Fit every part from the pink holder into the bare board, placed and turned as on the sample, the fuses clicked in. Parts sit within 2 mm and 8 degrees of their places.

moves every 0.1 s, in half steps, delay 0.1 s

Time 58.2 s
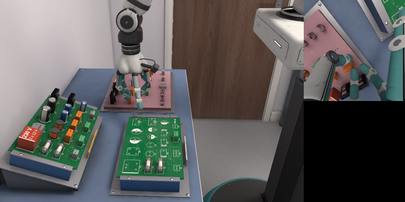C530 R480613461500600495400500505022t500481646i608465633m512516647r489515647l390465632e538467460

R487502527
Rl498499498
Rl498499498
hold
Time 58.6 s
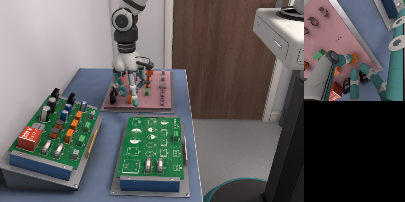C530 R478614464500600496400500504022t500481646i609465633m512516647r489515647l392465633e537468461

R503498501
Rl496499496
R503504501
R503514501
R503518501
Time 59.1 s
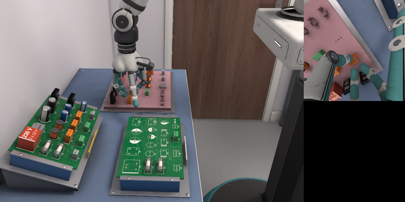C530 R478615464500600496400500504022t500481646i609465633m512516647r489515647l392465633e536469461

R501518502
R500512500
hold
R503500501
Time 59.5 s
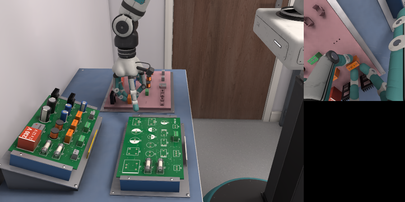C530 R478618464500600496400500504022t500481646i609465633m512516647r489515647l392465633e535471461

Rt500501500m498498500r501499500l495498496
Rt500504500m497495500r503496500
Rm497495500
Rt500504501m496495500r503496500
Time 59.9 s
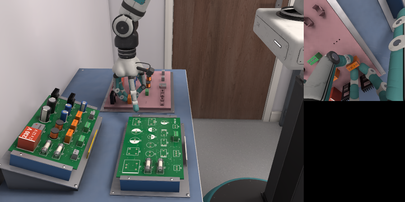C530 R478619464500600496400500504015t500484646i609465633m509512647r491513647l388463630e535471461

Rt500504500m496495499r503495499l499500499
Rt500501500m498498499r501499500
Rt500506496i503499497m497495496r503496497l501501501
Rt500511493i500500499m494491494r506492494l506502505
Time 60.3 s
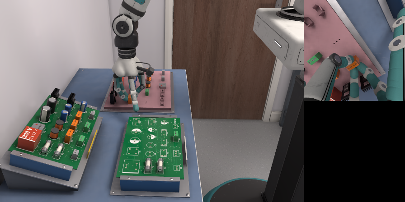C530 R478618464500600496400500504012t500485647i609465633m508511647r492511647l388464629e535471461

Rt500515491i497501503m493489492r507489492
Ri495501504l506502505
Ri496501503m493489493l506502505
Ri496501503r506490494l506502505
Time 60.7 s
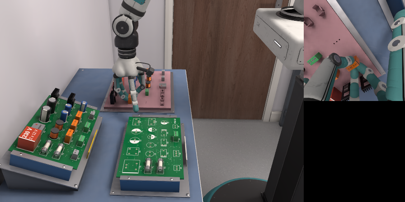C530 R478619464500600496400500504009t500486646i604466637m507510646r493510646l394466635e535471461

Ri496501503m494489493l506502504
R503494501l506502504
R503478497l507502504
R506462489i499501501l507502504
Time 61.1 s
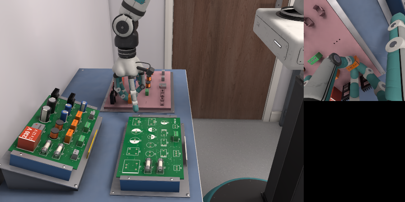C530 R478617464500600496400500505009t500486646i600467640m507510646r493510646l402468640e536470461

R518452465r505490494l507502504
R529454437l507502503
R536464417
R541478407
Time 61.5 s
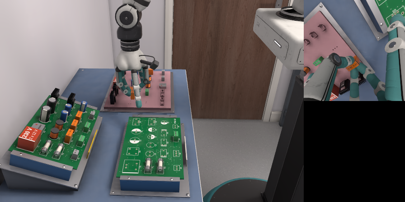C530 R483608451500600496400500505009t500486646i600468640m507510646r493510646l410471644e542462454

R542486404499502498500
R543490406
R543490406
R544488403
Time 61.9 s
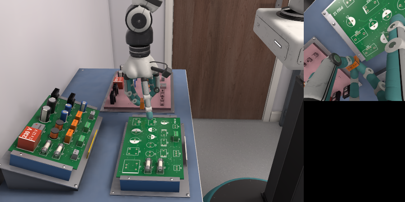C530 R492606430500600496400501506009t500486646i600468640m507510646r493510646l411471644e547458443

R544490405m495489494l500500501
R543492406497500499500
R543498408
R539506414
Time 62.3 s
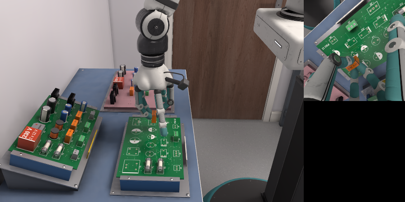C530 R500604411501600496400501506009t500486646i600468640m507510647r493510646l410471645e551456435

R530522434
R519532460
R509522484
Rm496488493r504489494
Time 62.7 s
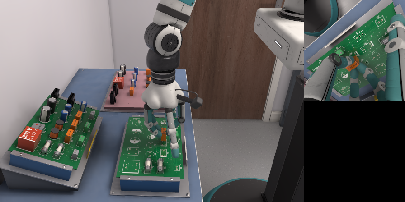C530 R506610399501600496400501506009t500486646i600468640m507510647r493510646l411471645e551459425

hold
hold
hold
R501500502
R501502502
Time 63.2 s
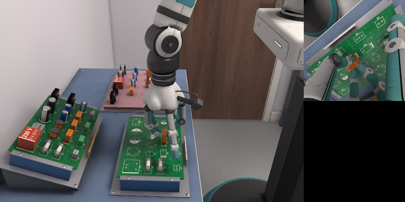C530 R506610399501600495400501505009t500486646i600468640m507510647r493510646l411471645e551459425

R503502501
R503502501
R503504501
R501504502
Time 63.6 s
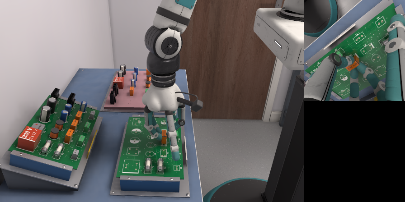C530 R506611398501600495400501505009t500486646i600468640m507510647r493510646l411471645e551460425

R501504504
hold
R503498501
hold
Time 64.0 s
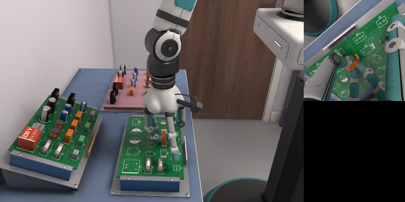C530 R506612399501600495400501505009t500486646i600468640m507510647r493510646l411471645e550461425

hold
R501500502t500511494m497491495r503492496
R501502502t500504498m499497499r501497499
Rt500499500m500501500r500501500
hold
R503498503m501501499r499501499
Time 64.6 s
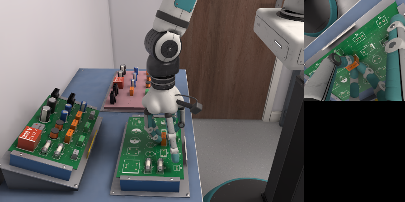C530 R506612399501600495400501505013t500484647i600468640m508511647r492511647l411471645e550461425

Rt500499499
Rt500497500m502502500r498502500
R504496500m502502500r498502500
R504494500t500498500i501500499l498500499
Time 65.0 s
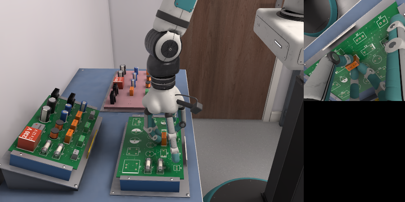C530 R506612399501600495400501506016t500482646i600468640m509512647r491513646l411471645e550461425

R503490503t500501500i506498495m502502500l488496493
R503476514t500501500i505498496l487496492
R503462529i512496490m501501500l487496492
R504464559r499501501l488496491
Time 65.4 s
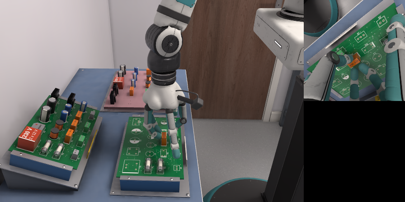C530 R506609400501600495400501505019t500482647i601467639m511514647r490514646l401468640e552459426

R504476587502500499500i508497493l490497492
R506492603l492497493
R506504607
R506508607
